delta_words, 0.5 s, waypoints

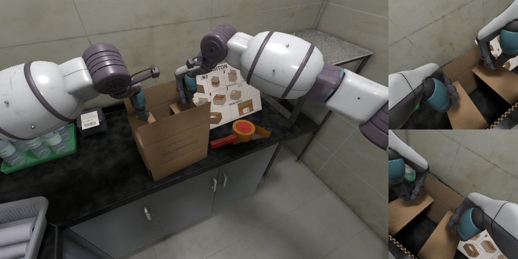R -28 431 576, -4 99 -14, -63 9 78, 0, tips 18 58 149, 31 61 153, 5 63 154. L -175 432 491, 16 99 -4, 33 -9 -94, 0, tips 21 -49 153, 30 -64 154, 6 -63 154. Base. Head 6 46. Camera 703, 0 72 70, 100 0 0

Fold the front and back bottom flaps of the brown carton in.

R right 5 up 80 near 17 tipaway 3 cw 1 tipleft 1t501491502i501503501m500502501 L left 5 up 82 away 13 cw 9 tipright 2t501497500i499503499m500500499 B500500500
